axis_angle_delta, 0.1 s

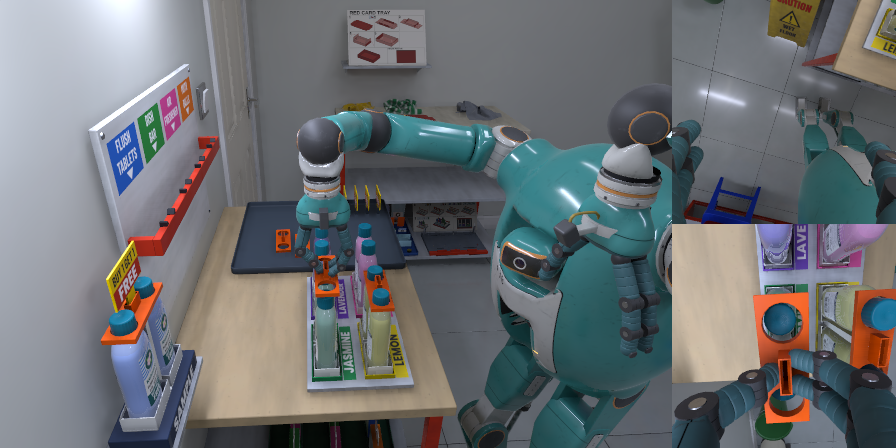R 524 -64 221, -2 1 -100, -97 24 2, 3, tips 0 -10 144, 12 11 145, -12 11 145. L 270 255 316, 0 0 -100, 0 -100 0, 126, tips 0 75 145, 12 -74 147, -12 -74 147. Base. Camera 714 594 676, -27 -84 -47, -95 30 0

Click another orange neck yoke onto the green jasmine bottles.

right position: 0.2 0.0 -0.5; rotation: 0.00 0.00 -1.00 0.5; gripper: 0.0; thumb: 0.0 1.8 -1.0; index: 0.0 -1.6 -0.7; middle: 0.0 -1.6 -0.7
left position: 0.0 0.0 0.0
base: 0.0 0.0 0.0
